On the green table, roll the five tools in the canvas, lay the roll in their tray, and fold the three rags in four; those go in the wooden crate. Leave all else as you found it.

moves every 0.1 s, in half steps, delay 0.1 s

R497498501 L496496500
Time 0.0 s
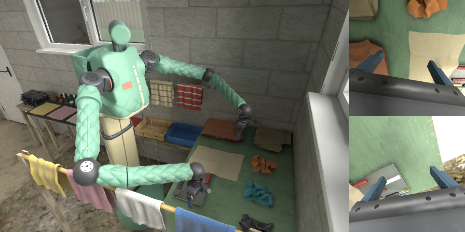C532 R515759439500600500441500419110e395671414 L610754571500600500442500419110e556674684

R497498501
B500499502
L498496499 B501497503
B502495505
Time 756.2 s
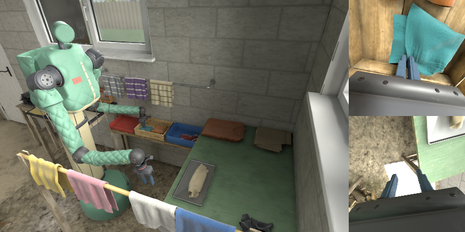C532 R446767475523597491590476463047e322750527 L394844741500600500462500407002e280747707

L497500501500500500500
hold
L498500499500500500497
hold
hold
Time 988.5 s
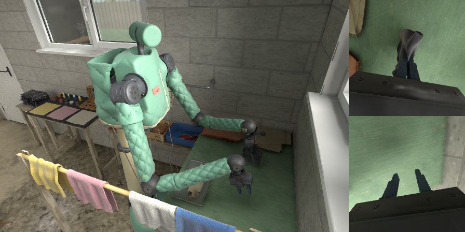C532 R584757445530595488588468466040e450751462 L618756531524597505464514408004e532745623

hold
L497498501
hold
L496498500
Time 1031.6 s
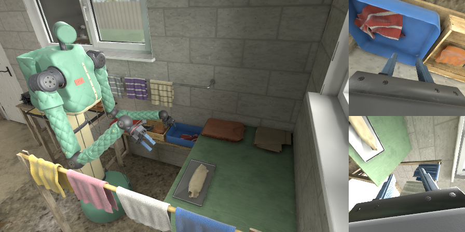C532 R458702485574549454541413474060e318751517 L479805684533586538411516542046e334760685

R519516552497476497500 L578496486492506499500
R518516549499478497500 L573496488494506499500
R510510533501484498500 L544496493
L517496496498500499500
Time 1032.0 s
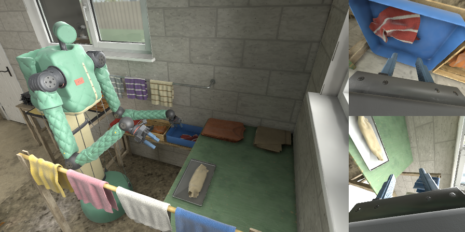C532 R463706496582547467544412483060e314752515 L495805681535588533412518545046e351758684

L498496499
hold
hold
hold
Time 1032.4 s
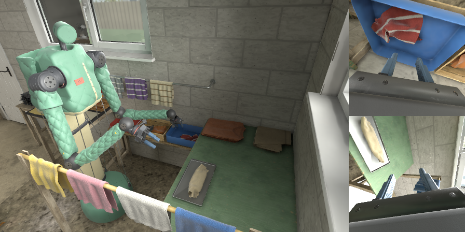C532 R463706496582547468543412483060e313752515 L495805681535588533412518544046e351758684

R501498498
L498496499
hold
hold
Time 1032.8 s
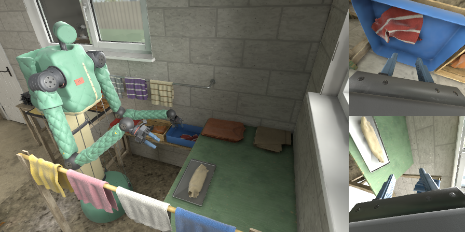C532 R463706496582547468544412482060e314752515 L495805681535588533412518544046e351758684

hold
L500516496491500505497e518500484
L499536491482498512500
L498546488477498514500
L498546488476498516500
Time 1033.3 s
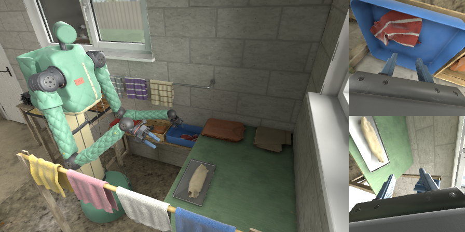C532 R463706496582547468544412482060e314752515 L495810680530592526411517542043e354758681

L498544490476496516500
L498540490477496514500
L495538491477498514500
L496534489477498514500e537492485
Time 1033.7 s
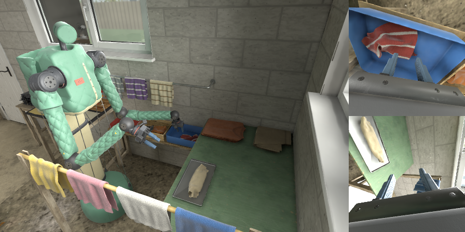C532 R463706496582547468544412483060e314752515 L495820678519598510408514537043e359757680

L497532492479498513500e537492485
L497532492482500512500e537492490
L498530495484502513500
L496530494482502512500
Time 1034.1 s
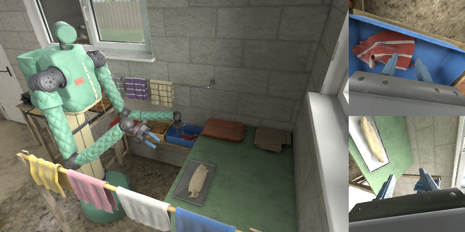C532 R463706496582547468544412483060e314752515 L495827676511599497407511535043e363756678

L496528494483502510500
L496526494483500510500
R496498498 L494524493484500513500
L496524494484502513500
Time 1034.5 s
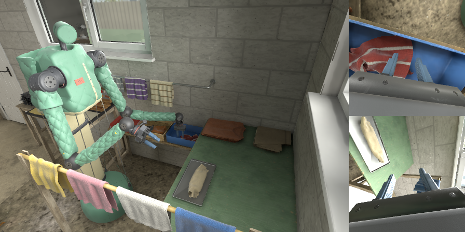C532 R463706496582547468544412483060e314752515 L495833675503599485407508535043e369755678

L498522495483502510500
L495520496483500510500
L495508496
R496496498
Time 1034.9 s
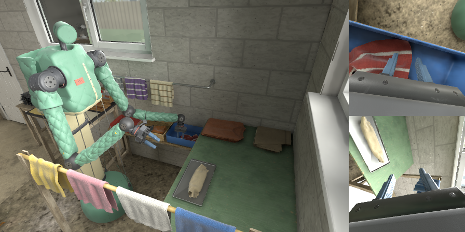C532 R463706496582547468544412483060e314752515 L494839674493596471406504535043e376753679

hold
L498496499
L498498499
L498502499
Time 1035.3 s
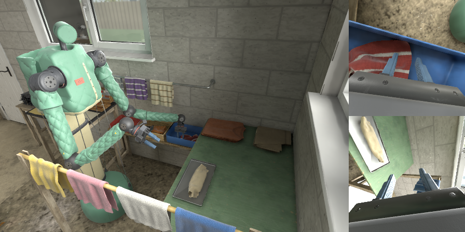C532 R463706496582547468544412483060e314752515 L494839674493596471406504535043e376753679

L497508501
L496510500
L496510498
L496510498
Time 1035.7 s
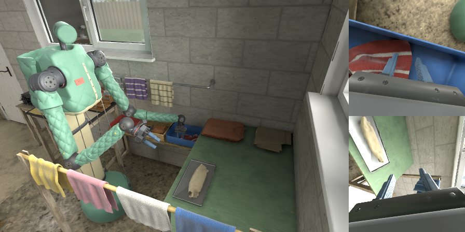C532 R463706496582547468544412483060e314752515 L494841674493596471406504535043e376752679

L496510498
L496510500
L496510498e519494491
L496510498e519494491
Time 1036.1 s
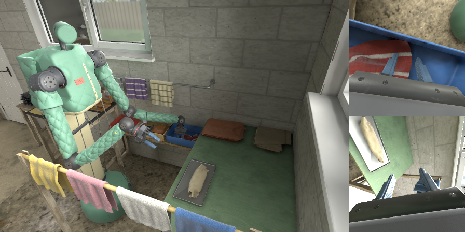C532 R463706496582547468544412483060e314752515 L493844674493596471406504535043e377752679

L496510498e518494495
L497510501e518496499
L496510500
L496512500
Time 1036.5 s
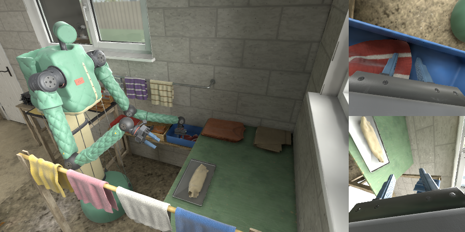C532 R463706496582547468543412482060e314752515 L493846674493596472406504535043e378752678

hold
hold
L496512498498502499495
hold
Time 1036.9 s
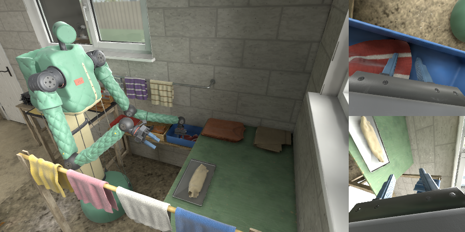C532 R463706495582547468543412482060e314752515 L493846674493596472406503535043e378752678

hold
L496512500501500498495
hold
L496512500499500497495
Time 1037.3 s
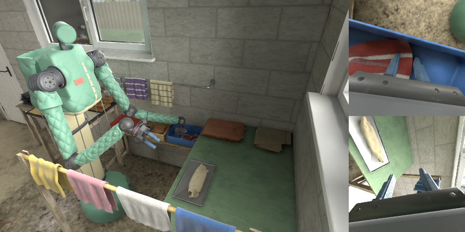C532 R463706495582547468543412482060e314752515 L493846674492596472406503535034e379752678

hold
L494512499500500500495
hold
L494512498500500500495
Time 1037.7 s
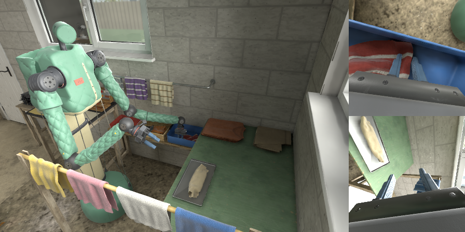C532 R463706495582547468543412482060e314752515 L493846674493596471406504535026e379752678

hold
L494512498500500500495
hold
L494512499500500500495
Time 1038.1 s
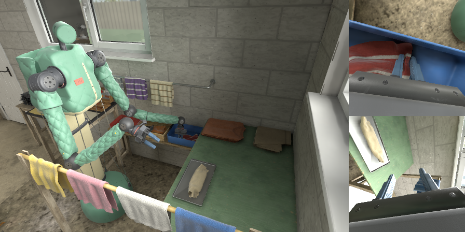C532 R463706496582547468543412482060e314752515 L493846674493596471406504535017e378752678

hold
L492512499499500502496
hold
L492512499501500503497
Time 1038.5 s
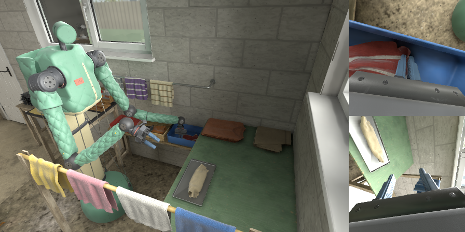C532 R463706495582547468543412482060e314752515 L494846674494596471406505535007e378752678

hold
hold
hold
L492512499500500500497
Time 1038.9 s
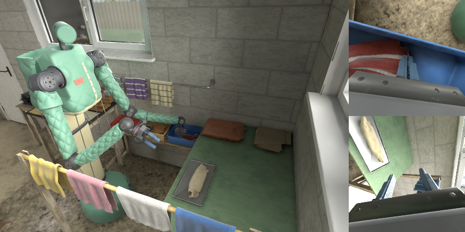C532 R463706496582547468543412482060e314752515 L494846674494596471406504535003e378752678

hold
hold
L492512499501500503505
hold
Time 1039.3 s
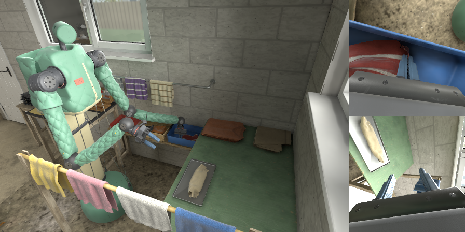C532 R463706495582547468543412482060e314752515 L494846674494596471406505535003e378752678

hold
L493502501502500501504
L495494502
L498484504504500500500
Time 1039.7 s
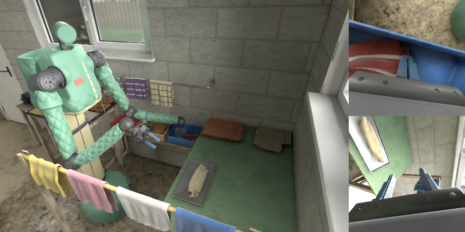C532 R463706496582547468544412482060e314752515 L493846674494596472406504535003e378752678

L500474504505500498500
L498468504505500498500
L497468503504500500500
L497466501504500500500
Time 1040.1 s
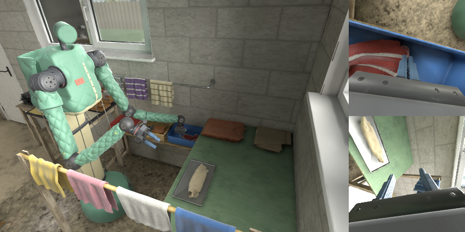C532 R463706496582547468544412483060e314752515 L493842675495597475406504535003e375753679

L500466500505500498500
L500466500505500498500
L500464500505498498500e501500492
L499462502509498495500e495502491
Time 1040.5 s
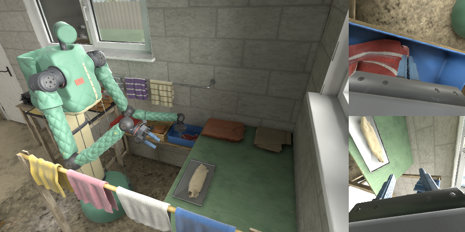C532 R463706496582547468544412483060e314752515 L494834675496598479406503534003e372754679

L497464501514500493500e487504494
L499460502517500490500
L500456500516500489500
L499456497516500489500
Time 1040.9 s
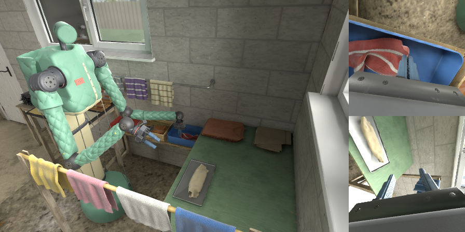C532 R463706496582547468544412483060e314752515 L494828676501599489406505534003e368755678

L497456497517500490500
L498454495517500490500
L499450493516500489500e488504493
L498450495516500489500e488504493
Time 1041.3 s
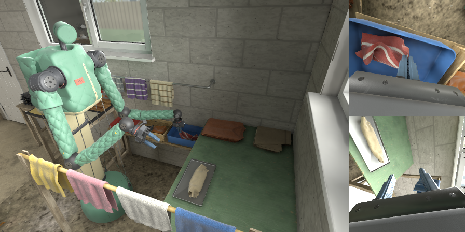C532 R463706496582547468544412483060e314752515 L494819675509600500407508535003e363756679

L499448493516500489500e489502495
L499444491512502488500e490502498
L498442490507502488500
L495440487505502489500
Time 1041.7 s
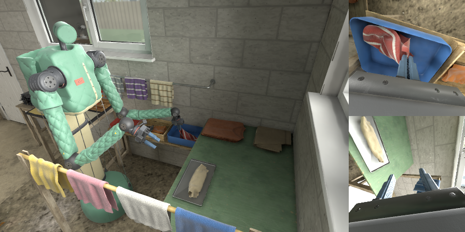C532 R463706496582547468543412483060e314752515 L494808673517598509408513537003e359757678

L496438485505504489500
L495434481505504489500e493502495
L495434481505502489500e493502491
L494434478503502488500e495502491
